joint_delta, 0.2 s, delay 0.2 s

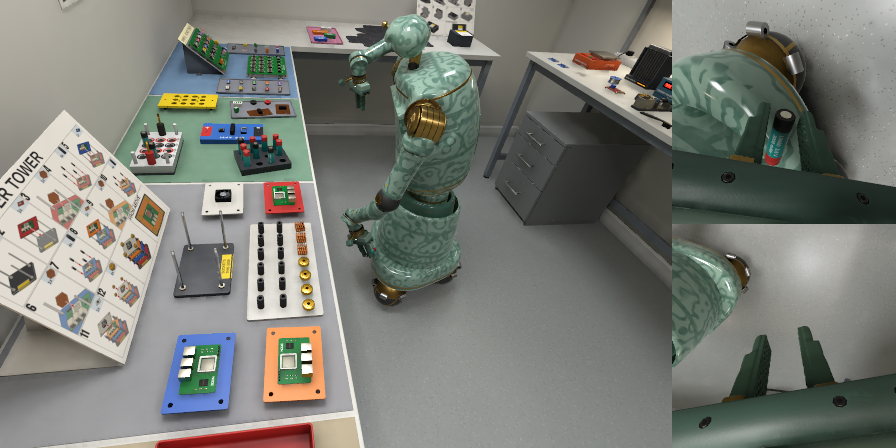R joints 64 107 -55 143 -115 97 -21, 311 -391 756, -18 0 -98, 49 -87 -9, 28. L joints 32 3 -67 43 56 -83 -59, 232 122 272, -45 17 -88, 67 -59 -46, 28. Torso joints 110. Base. Camera 460 1333 1488, -4 -76 -65, -100 -2 9

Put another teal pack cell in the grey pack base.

L501499500497500501498481
